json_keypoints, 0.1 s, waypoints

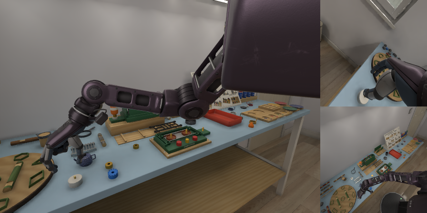R 482 39 96, 1 0 -100, 43 90 0, 42, tips 13 12 104, 20 66 105, 5 67 105, -8 34 56, -18 32 50. Base. Camera 87 188 355, 53 -80 -29, -83 -55 -1
{"arm": {"points": [481.5, 38.5, 216.2, 469.0, 10.8, 96.0, 495.3, 66.6, 96.3], "thumb": [12.7, 12.1, 104.4], "index": [19.7, 66.3, 105.3], "middle": [5.2, 66.6, 104.9], "ring": [-7.9, 33.9, 55.5], "little": [-18.2, 32.3, 50.1]}, "base": [0.0, 0.0, 0.000]}

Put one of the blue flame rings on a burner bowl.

{"arm": {"points": [482.6, 40.9, 215.7, 469.7, 12.6, 95.7, 496.3, 68.9, 95.7], "thumb": [12.7, 12.2, 104.6], "index": [19.8, 67.0, 105.0], "middle": [5.2, 66.7, 104.8], "ring": [-8.1, 33.4, 56.0], "little": [-17.9, 33.1, 49.7]}, "base": [23.2, 42.7, 0.000]}
